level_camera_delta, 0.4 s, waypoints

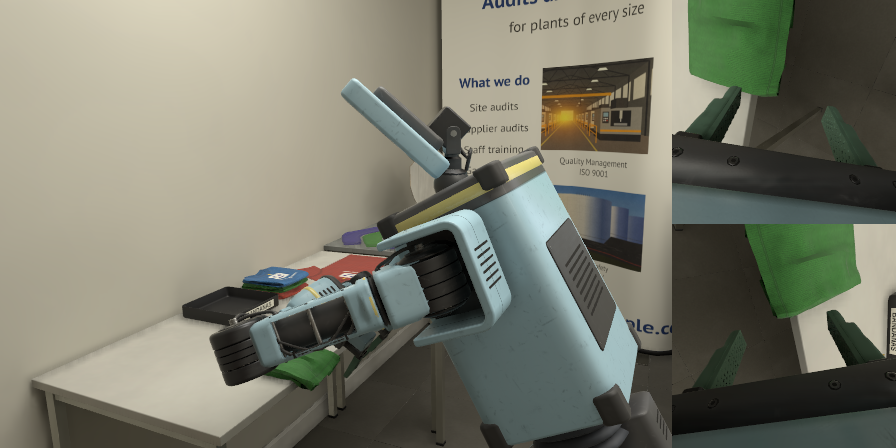R 14 556 1358, -65 74 16, -66 -66 37, 85. L -32 546 1226, -37 83 40, 74 53 -41, 85. Base. Camera 616, -1 19 98, 100 4 0

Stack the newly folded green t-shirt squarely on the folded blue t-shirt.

R496532483517496533500 L496537510525497545500 B500500500
